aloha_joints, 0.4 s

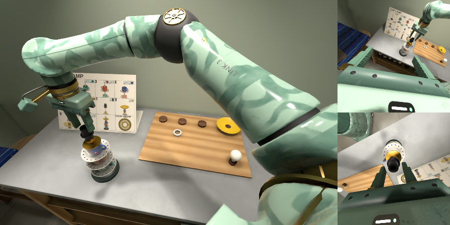R joints 116 9 -116 68 145 -92 137, 561 -56 264, 0 0 -100, 85 53 0, 45. L joints 20 80 32 139 -105 85 -5, 386 278 469, 70 -48 -53, -56 -83 1, 110. Torso joints 332. Base. Head -39 40. Camera 135 -53 598, 59 -48 -64, -63 -78 0
[0.346, 1.389, 0.566, 2.426, -1.824, 1.486, -0.084, 1.00, 2.032, 0.151, -2.027, 1.179, 2.528, -1.611, 2.387, 0.41, 0.332, 0.000, 0.000, 0.000, -0.682, 0.699]

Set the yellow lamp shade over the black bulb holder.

[0.346, 1.390, 0.565, 2.425, -1.824, 1.485, -0.083, 1.00, 2.079, 0.324, -1.959, 1.443, 2.429, -1.767, 2.005, 0.41, 0.332, 0.000, 0.000, 0.000, -0.681, 0.699]
